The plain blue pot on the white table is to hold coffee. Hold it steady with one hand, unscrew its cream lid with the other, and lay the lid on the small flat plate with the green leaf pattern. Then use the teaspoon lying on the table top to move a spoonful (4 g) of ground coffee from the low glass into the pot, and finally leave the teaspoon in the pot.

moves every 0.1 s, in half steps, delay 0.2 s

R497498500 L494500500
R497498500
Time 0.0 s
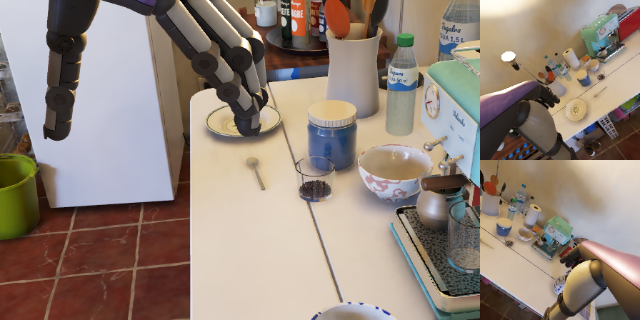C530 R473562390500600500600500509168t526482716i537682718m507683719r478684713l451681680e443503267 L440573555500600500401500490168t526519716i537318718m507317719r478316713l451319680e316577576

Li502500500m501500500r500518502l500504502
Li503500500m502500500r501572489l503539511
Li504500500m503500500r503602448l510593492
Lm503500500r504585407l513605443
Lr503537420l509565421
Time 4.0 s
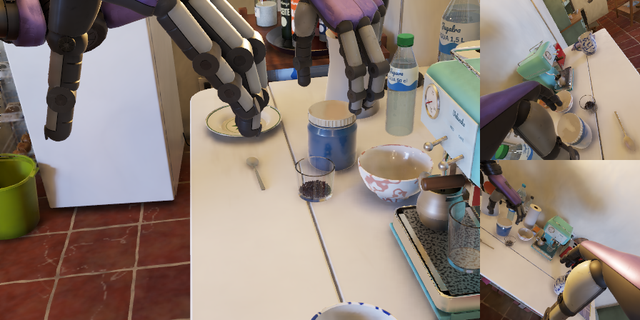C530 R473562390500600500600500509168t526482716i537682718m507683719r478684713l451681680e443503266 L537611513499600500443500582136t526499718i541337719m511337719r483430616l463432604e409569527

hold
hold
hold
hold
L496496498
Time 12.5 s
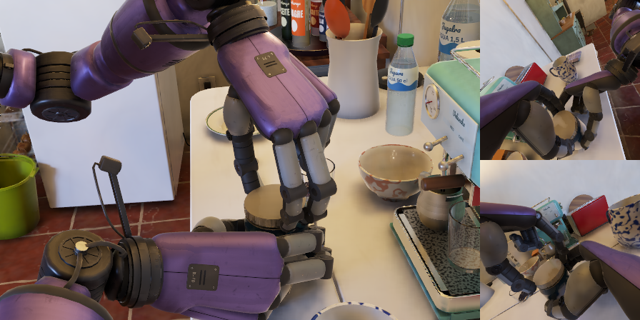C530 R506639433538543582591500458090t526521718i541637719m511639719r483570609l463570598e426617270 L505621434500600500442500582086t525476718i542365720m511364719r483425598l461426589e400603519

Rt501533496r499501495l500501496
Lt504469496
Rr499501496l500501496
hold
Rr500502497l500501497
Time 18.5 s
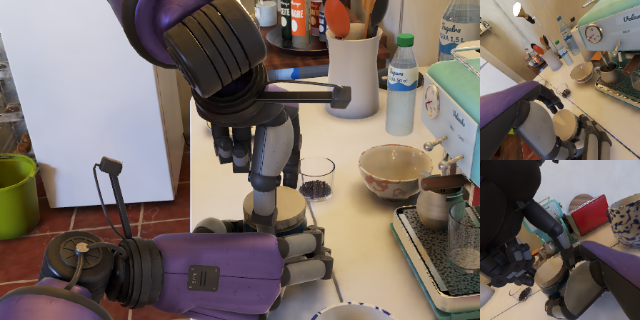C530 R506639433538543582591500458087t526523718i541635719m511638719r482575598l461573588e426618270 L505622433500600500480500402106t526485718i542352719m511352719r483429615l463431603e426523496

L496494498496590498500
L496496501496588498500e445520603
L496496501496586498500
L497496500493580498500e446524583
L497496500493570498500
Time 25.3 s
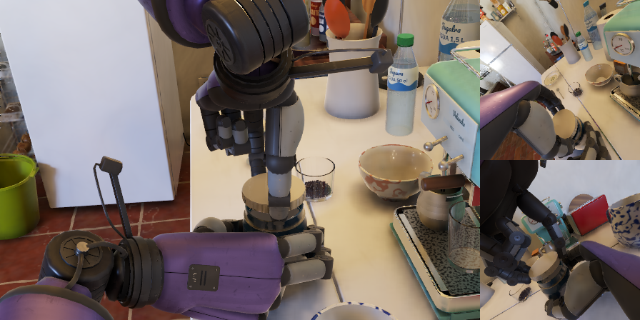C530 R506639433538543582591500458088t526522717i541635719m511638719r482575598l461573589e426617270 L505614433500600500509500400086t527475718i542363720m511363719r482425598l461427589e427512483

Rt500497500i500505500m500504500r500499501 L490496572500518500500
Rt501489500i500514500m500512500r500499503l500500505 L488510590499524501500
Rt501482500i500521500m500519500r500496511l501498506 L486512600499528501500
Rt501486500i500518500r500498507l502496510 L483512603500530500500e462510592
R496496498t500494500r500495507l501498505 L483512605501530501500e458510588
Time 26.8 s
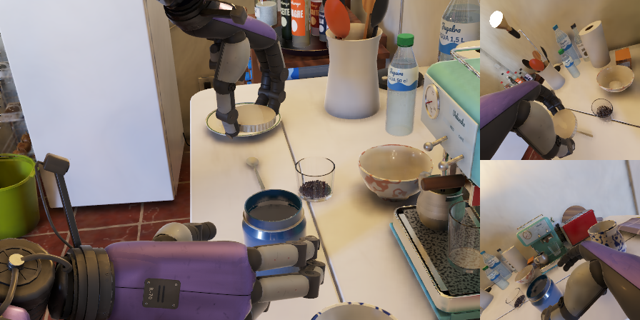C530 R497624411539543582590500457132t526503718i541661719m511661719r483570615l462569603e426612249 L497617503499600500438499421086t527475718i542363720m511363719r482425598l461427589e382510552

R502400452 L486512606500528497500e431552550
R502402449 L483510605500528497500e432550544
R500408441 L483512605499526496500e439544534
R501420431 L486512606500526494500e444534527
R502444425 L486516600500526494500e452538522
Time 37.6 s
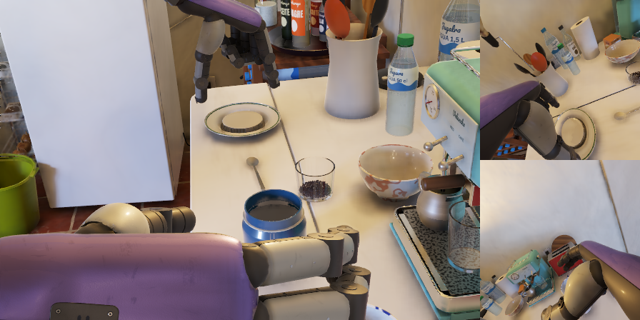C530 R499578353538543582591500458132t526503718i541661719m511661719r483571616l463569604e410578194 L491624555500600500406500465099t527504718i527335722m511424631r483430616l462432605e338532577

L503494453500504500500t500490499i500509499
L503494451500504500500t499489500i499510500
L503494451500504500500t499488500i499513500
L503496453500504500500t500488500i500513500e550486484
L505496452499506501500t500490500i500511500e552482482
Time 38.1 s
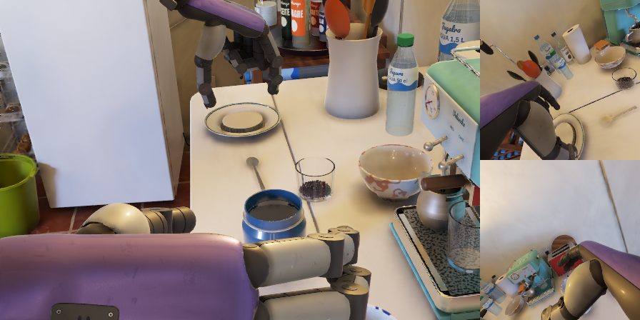C530 R499578353538543582591500458132t526503718i541661719m511661719r483571616l463569604e410578194 L492623544500600500405501468080t527490717i527345719m511424631r483430616l462432605e342531576

L503494451499506501500t500490500i500512500e553484481
L503494451t500490500i500512500e553488481
L503496451500504500500t500491500i500512494e549490482
L505494452500506500500t500491494i501512485e550490481
L503494451t500491488i502512480e552488479
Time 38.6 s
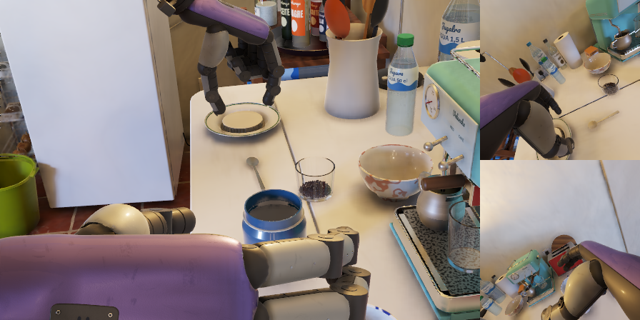C530 R499578353538543582591500458132t526503718i541661719m511661719r483571616l463569604e410578194 L494622530500600501404500472049t526471718i526367719m511424630r483430616l462432605e348528574

L503494451497504500500t501493487i503510486
L503496451t500499495i502510493
L503496451500504500500t500499499i501510499
L503496451500506500500t502493496i501511500
L505494452t503487490i501505500
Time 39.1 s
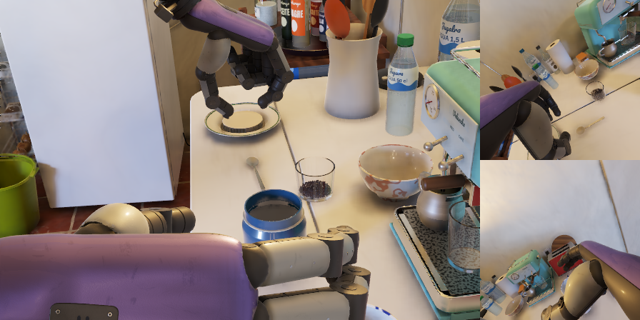C530 R499578353538543582591500458132t526503718i541661719m511661719r483571616l463569604e410578194 L496622518500600500403500475030t527460705i529385698m511424630r483430616l462432605e354525571

L505496455499504499500t502488491i500504500e551490475
L503500459499504499500i500502500
L501506466500504500500t500496499
L501510472t500497500
L499516479497502500500t500497500i500501499
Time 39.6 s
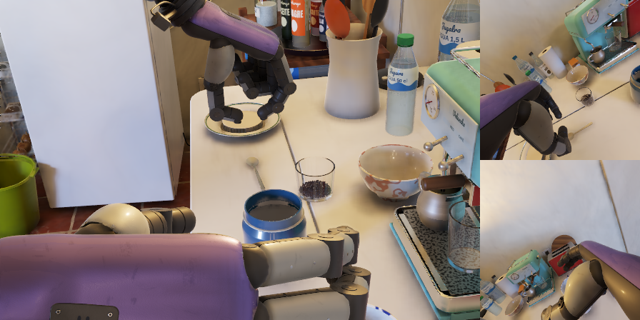C530 R499578353538543582591500458132t526503718i541661719m511661719r483571616l463569604e410578194 L498621504500600501402500479012t529447696i530394699m511424630r483430616l462432605e361523568

L498520483t501495499i501504498m500500498r500500498l501500498
L499524490499502499500t500497500i500501500m499500500r500500499l501500500
L499530493t500498499i500503499m499500499l501500499
L497534497t500495498i500506498m500500496r500499496l500499496e530510486
L496534498t500499500i500501500m500500501r500500501l501500500
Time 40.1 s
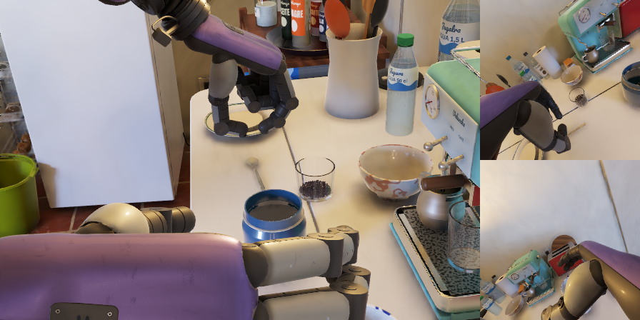C530 R499578353538543582591500458132t526503718i541661719m511661719r483571616l463569604e410578194 L498627500500600500402500481006t529442696i531396698m511424629r483430615l463432604e365525566

L497530500t500500501i500497501m499500502
L497528500l501500503
L497522500m499499501l500500501
L497516500
Li501500500
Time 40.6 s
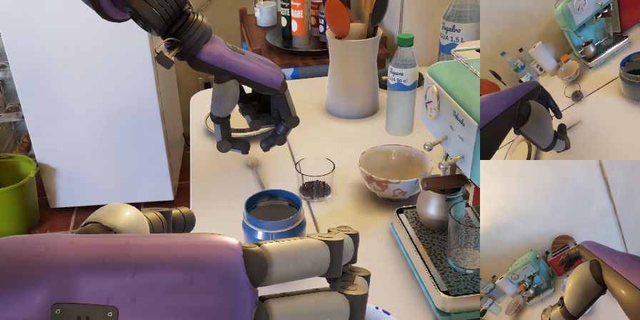C530 R499578353538543582591500458132t526503718i541661719m511661719r483571616l463569604e410578194 L498636499500600500402500481004t529440696i531396698m510424630r483430616l463431604e367528566

Lm499500500
hold
hold
L499522501
L500546500m499500500e539518480
L500558500i501500500e539518480
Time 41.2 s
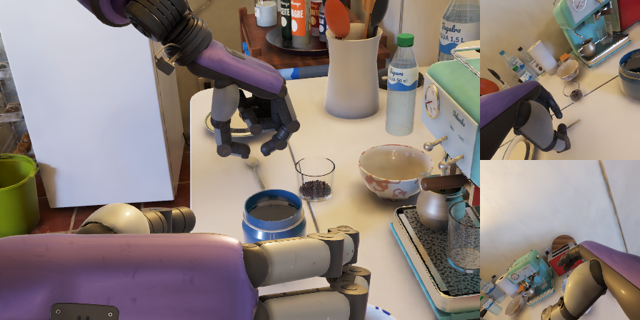C530 R499578353538543582591500458132t526503718i541661719m511661719r483571616l463569604e410578194 L498638499500600500402500481005t529441696i532395698m509424630r483430616l463432604e368529566

L499550499
L496536498i499500500
L496522501i499500500
hold
L496504501i501499501m499500500
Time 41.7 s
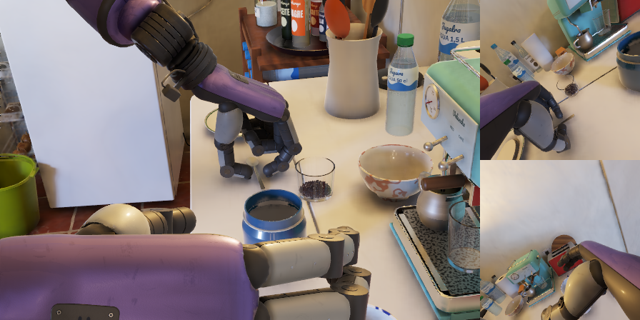C530 R499578353538543582591500458132t526503718i541661719m511661719r483571616l463569604e410578194 L499650499500600500402500481005t529441696i533395698m508424630r483430616l463432604e371533564

hold
Li499499501
Lt500496500i499502501m501500500
Lt500495500i500503501
Lt500495500i501504501m500500501
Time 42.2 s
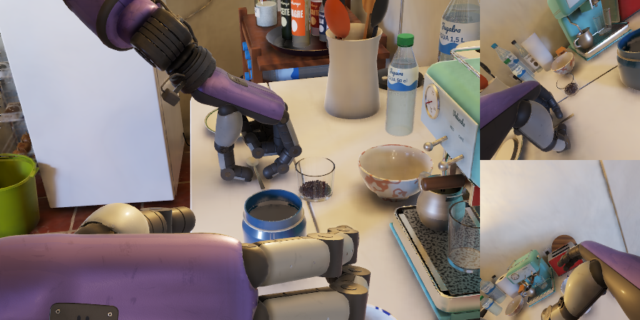C530 R499578353538543582591500458132t526503718i541661719m511661719r483571616l463569604e410578194 L499651500501600500402501481005t529441696i534396697m508424630r483430616l463432604e371533565

Lt500496500i501504501
Li500504501
Lt500497500i500504501
Lt500497500i500504500
Lt500496500i501504500
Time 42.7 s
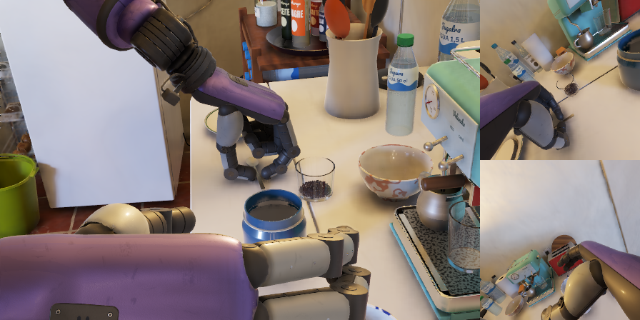C530 R499578353538543582591500458132t526503718i541661719m511661719r483571616l463569604e410578194 L499651499501600500402501481000t530434696i534401698m508424630r483430616l463432604e371533565

Lt500496500i501504501
Lt500500499i500500501
Lt500498499i499501500m501500498r500500499l501500499
Lt500496498i499503498m501500495r500500495l501499496
Lm501501494l501499495
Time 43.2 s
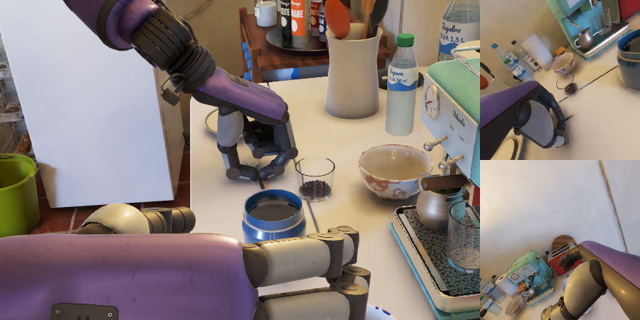C530 R499578353538543582591500458132t526503718i541661719m511661719r483571616l463569604e410578194 L499651499501600500402501481000t530430696i535406698m508424630r483430616l463432604e371533565

Lm501500494r500500495l501499496
Li499502500m501500494r500500495l500499496
L496500501m501500495r500499495l500499496
L496494501m501499495r500499496l500499496
L496486501r499498497
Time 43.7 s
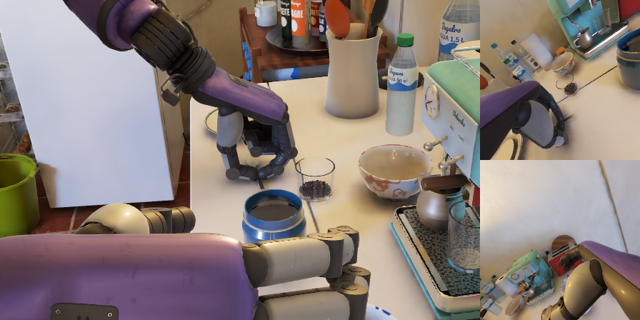C530 R499578353538543582591500458132t526503718i541661719m511661719r483571616l463569604e410578194 L499651499501600500402501481000t529430695i534407697m510424622r483430609l463430598e371534564

L497476500
L497466500r499498498
L499450499t501496499i500503499m500499498r500498498l501500498
L499440499i500504498m500499496r500498497l500499497e516474488
L497440500t501495498m500499496r500499496l500499497
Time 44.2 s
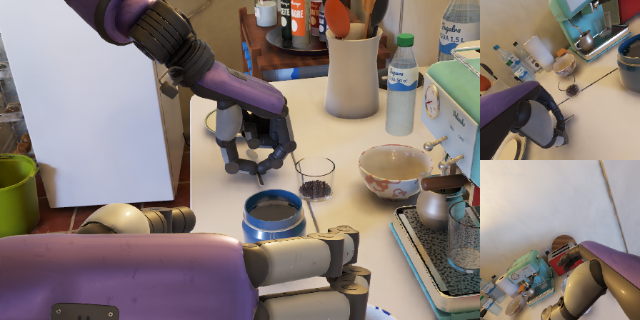C530 R499578353538543582591500458132t526503718i541661719m511661719r483571616l463569604e410578194 L499647500501600500402501481000t529429695i533407698m511423617r482428604l462429595e369532565

L497450500m500499496r499499496l500499497
L497472500m500499497r499498497l500499498
Lr500498498
Lm500500499r500499498l501499499
Lm500500499
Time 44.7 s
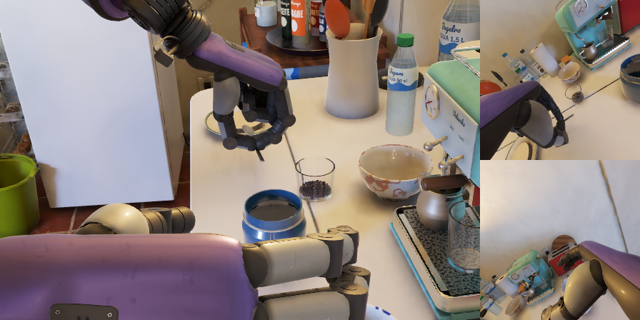C530 R499578353538543582591500458132t526503718i541661719m511661719r483571616l463569604e410578194 L499634499501600500402501481000t529429695i532407698m511421612r482426600l461428590e367527566

L497494500
L499478499
L500460497499502499500
L506456489493504495500
L512466481486508494500
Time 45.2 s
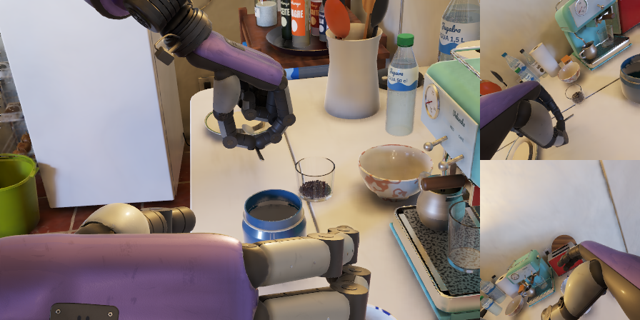C530 R499578353538543582591500458132t526503718i541661719m511661719r483571616l463569604e410578194 L499633499500600500402500481000t529429695i532407698m511421610r482425598l461427589e367527566

L521480473479514492500e510510496
L528486466472516488500e507518499
L528484463469516485500e506522500
L528484463469516485500
L531484463468516486500
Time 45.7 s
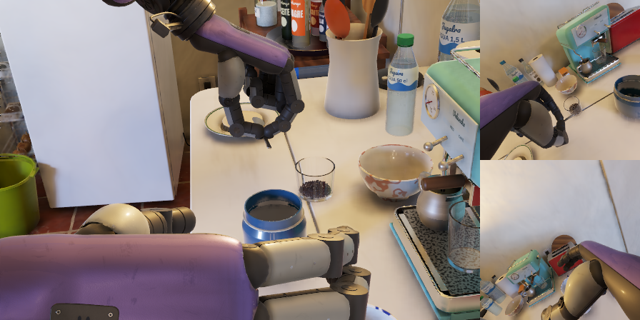C530 R499578353538543582591500458132t526503718i541661719m511661719r483571616l463569604e410578194 L504625492506599486401504491000t529429695i532407698m511421610r482425598l461427589e363527568

L531486463468516486500
L530488467469514487500
L528488471471512489500
L528490471472510490500
L528492471472510490500e540564482
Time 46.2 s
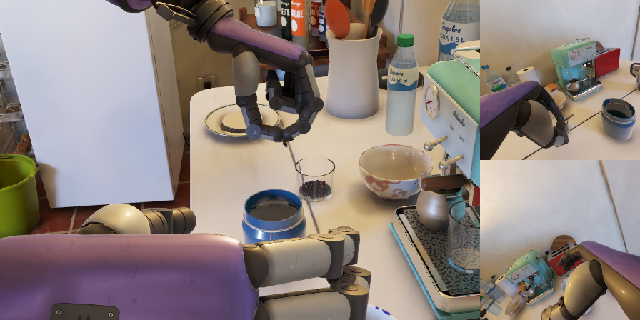C530 R499578353538543582591500458132t526503718i541661719m511661719r483571616l463569604e410578194 L513621480509591459401513506000t529429695i532407698m511421610r482425598l461427589e364533568

L525496471473510492500e540572479
L524500475476508492500e539578478
L519508477479506495500e535582476
L511522485486502497500e531576477
L503532494
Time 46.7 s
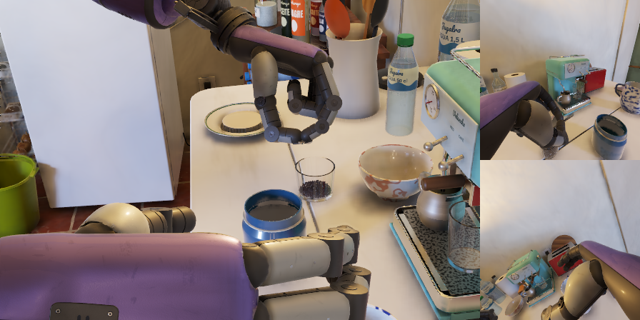C530 R499578353538543582591500458132t526503718i541661719m511661719r483571616l463569604e410578194 L520618471508579439403520514000t529429695i532407698m511421610r482425598l461427589e369547566

L497524497
L496508498
L497498500499498499500
hold
L497498500
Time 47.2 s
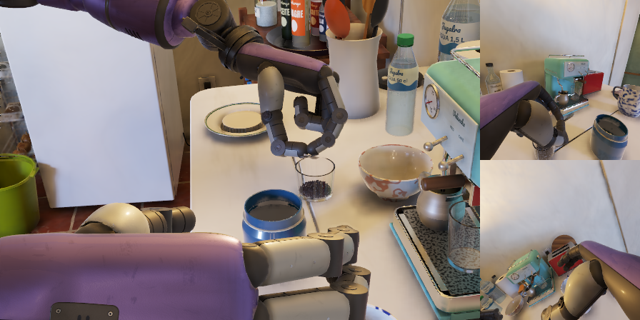C530 R499578353538543582591500458132t526503718i541661719m511661719r483571616l463569604e410578194 L522624469508575434404523514000t529429695i532407698m511421610r482425598l461427589e370556565

hold
L501506501496500501500
L505516506490500504500
L505530514483500505500
L504536519479498503500
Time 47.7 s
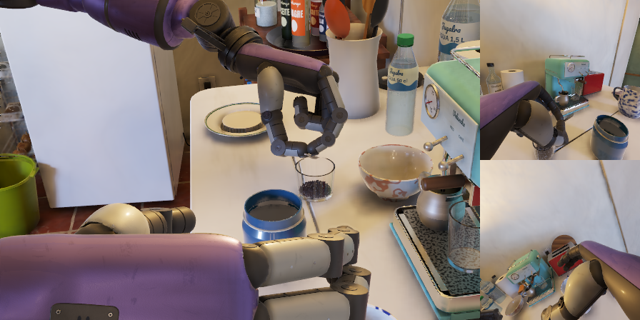C530 R499578353538543582591500458132t526503718i541661719m511661719r483571616l463569604e410578194 L522624469508574433404523514000t529429695i532407698m511421610r482425598l461427589e370558565

L501536516481498504500
L500532511486498502500e521572470
L501524507e520560471
L498524507e521544475
L498510504e522526480
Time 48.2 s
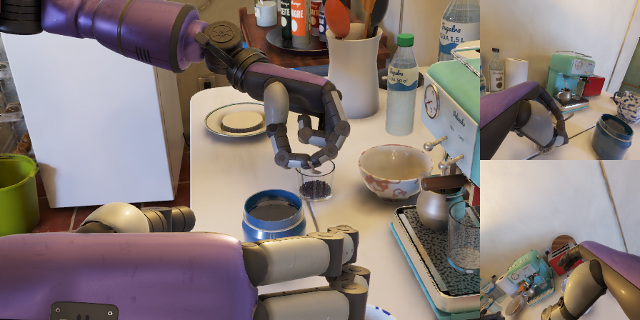C530 R499578353538543582591500458132t526503718i541661719m511661719r483571616l463569604e410578194 L524632472505563423403521511000t529429695i532407698m511421610r482425598l461427589e370572561

hold
hold
Lt500496499
L497500500t500498499i500502499m500501503r500501503l501501503
Lt499500500i500501500m500502509r500501506l501503506
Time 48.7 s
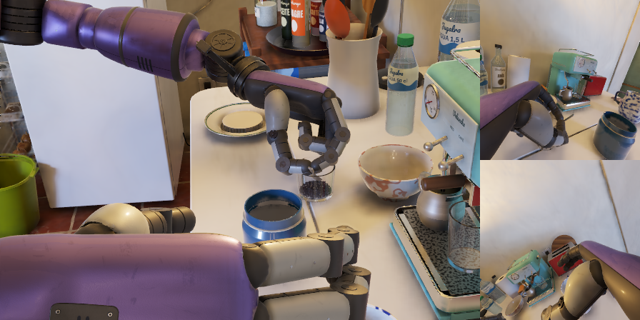C530 R499578353538543582591500458132t526503718i541661719m511661719r483571616l463569604e410578194 L524635473505563422403521510000t530428695i532407698m511421610r482425598l461427589e370577561

Lt500505500i500496500m500505510r500502506l502505507
Lt500514502i499489500m500501511r500503510l501503508
Lt499516502m500499507r500502508l500500506
Lt499513501m500498506r499499506l500499505
Li499498500m500500504r500500504l501500503
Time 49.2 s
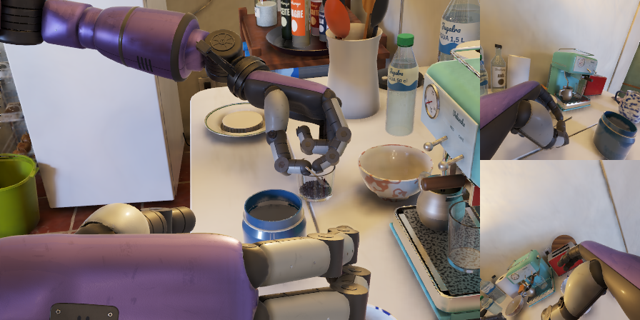C530 R499578353538543582591500458132t526503718i541661719m511661719r483571616l463569604e410578194 L524635473505563422403521510000t530433695i532402698m511425621r483428606l462431597e370576561

Lm500500504l501500503
Lt500499500m500500504r500501503l501501502
Lt500496500r500501503l501501502
Lt500495499r500501503
Lr500501503
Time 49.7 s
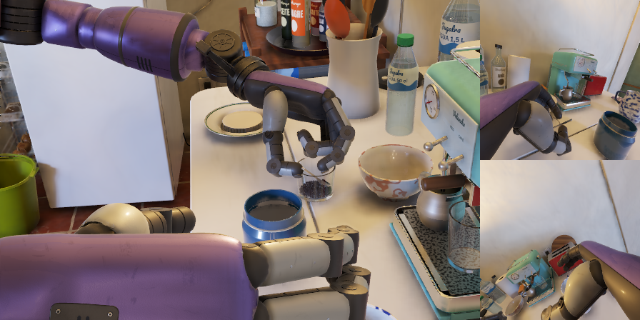C530 R499578353538543582591500458132t526503718i541661719m511661719r483571616l463569604e410578194 L524635473506563423403521510010t529446696i530395698m511424628r483429614l462431603e370576561

Lt500497500
hold
hold
Lt499499500
hold
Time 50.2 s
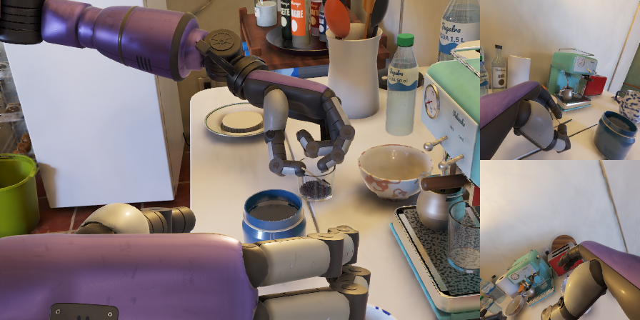C530 R499578353538543582591500458132t526503718i541661719m511661719r483571616l463569604e410578194 L524635473506563423403521510005t530440696i530395698m511424630r483430617l463432604e369576561

Lr500499500
hold
Lt499500499m499500500
Lt499501499i500501500
Li501501500
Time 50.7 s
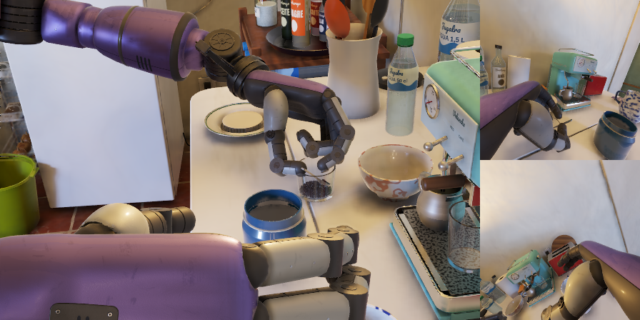C530 R499578353538543582591500458132t526503718i541661719m511661719r483571616l463569604e410578194 L524635473506563423403521510004t530440696i530395698m511424630r483430616l463432604e369576561

Lt499501500r499500500
hold
Lr500500499
hold
Lt499501501
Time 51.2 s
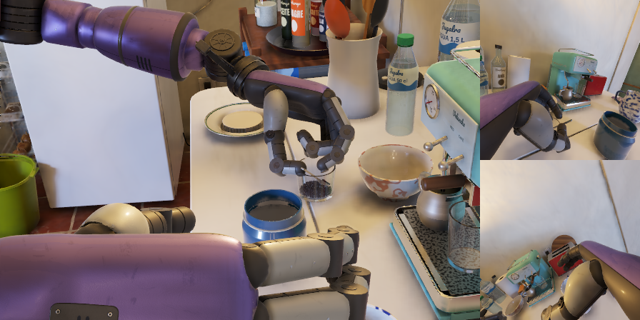C530 R499578353538543582591500458132t526503718i541661719m511661719r483571616l463569604e410578194 L524635473506563423403521510004t529440695i531396698m511424630r482430616l463432604e369576561

hold
hold
hold
hold
hold
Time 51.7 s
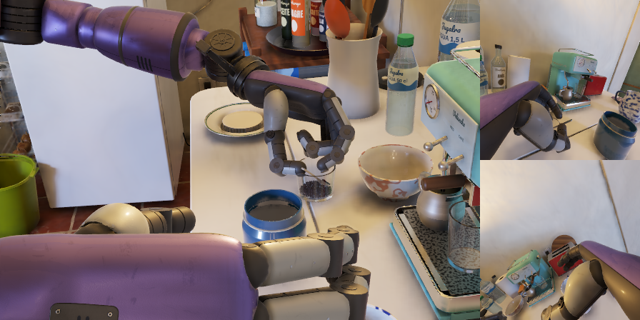C530 R499578353538543582591500458132t526503718i541661719m511661719r483571616l463569604e410578194 L524635473506563423403521510004t529440695i531396698m511424630r483430616l463432604e370576561

hold
hold
Lt500501501
hold
hold
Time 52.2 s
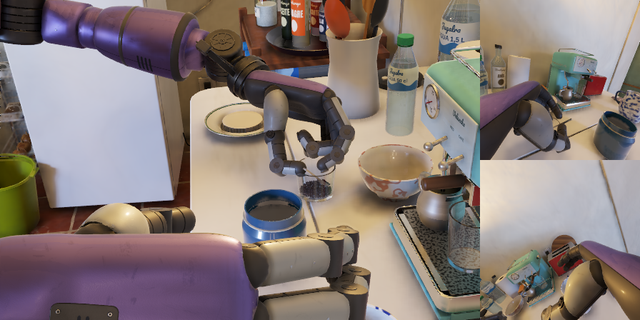C530 R499578353538543582591500458132t526503718i541661719m511661719r483571616l463569604e410578194 L524635473506563423403521510004t529440695i531396698m511424630r483430615l463432604e370576561

hold
Lt499501500
hold
Lr499500500
hold
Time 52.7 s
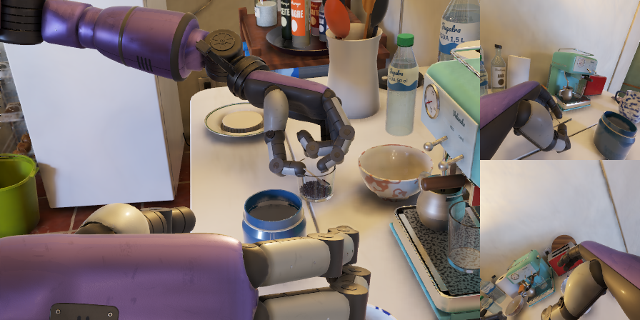C530 R499578353538543582591500458132t526503718i541661719m511661719r483571616l463569604e410578194 L524635473506563423403521510005t530441696i531396698m511424630r483430616l463432604e370576561

hold
Lt499500500
hold
hold
Lr501499500
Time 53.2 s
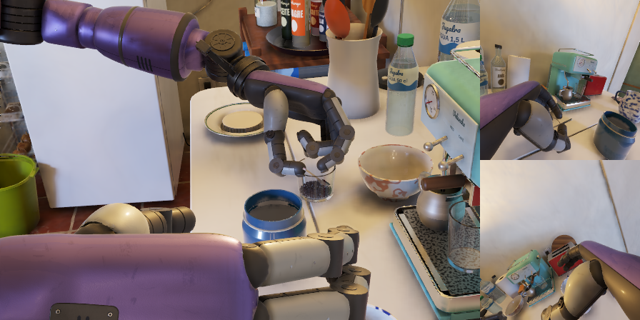C530 R499578353538543582591500458132t526503718i541661719m511661719r483571616l463569604e410578194 L524635473506563423403521510005t530441696i531396698m511424630r482430616l463432604e370576561

Li499500500
hold
hold
hold
Lr500500501
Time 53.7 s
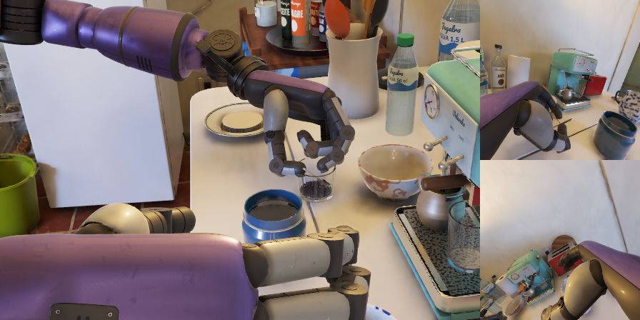C530 R499578353538543582591500458132t526503718i541661719m511661719r483571616l463569604e410578194 L524635473506563423403521510005t529441696i531396698m511424630r483429616l463432604e370576561

Li501500500
Lt499500500m499500500r499501500
hold
hold
Lt498499500
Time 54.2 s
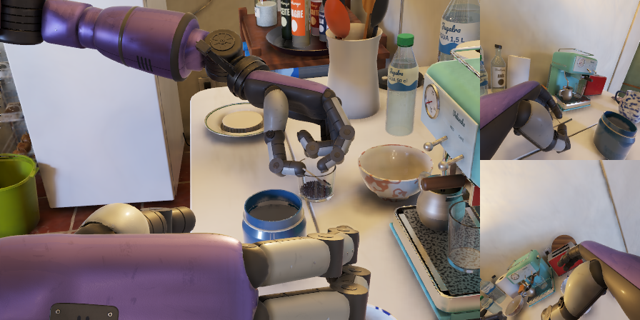C530 R499578353538543582591500458132t526503718i541661719m511661719r483571616l463569604e410578194 L524635473506563423403521510005t529441696i532395698m510424630r483429616l463432604e370576561

hold
hold
hold
hold
Lt499501500r501500500
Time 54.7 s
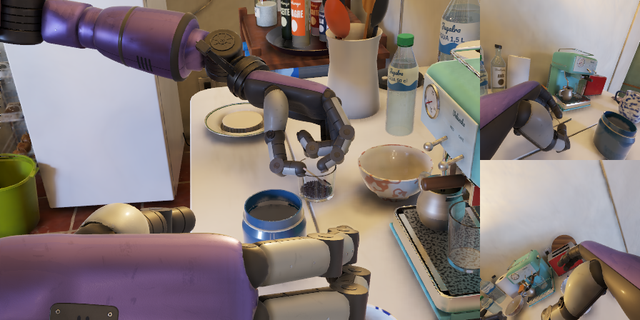C530 R499578353538543582591500458132t526503718i541661719m511661719r483571616l463569604e410578194 L524635473506563423403521510004t529440696i532395698m510424630r482430616l463432604e370576561

hold
hold
Lt500501500
hold
hold
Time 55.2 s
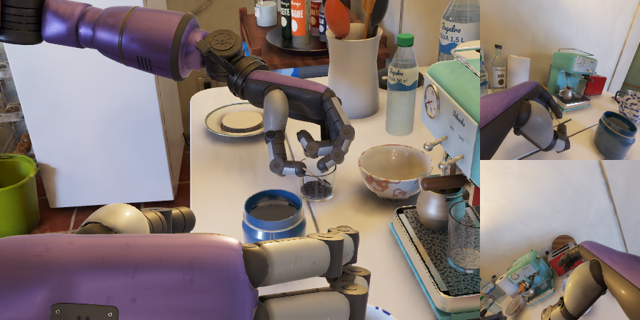C530 R499578353538543582591500458132t526503718i541661719m511661719r483571616l463569604e410578194 L524635473506563423403521510004t529440696i532395698m510424630r483430616l463432604e370576561

L497500500500500500500r499500500
hold
hold
hold
hold
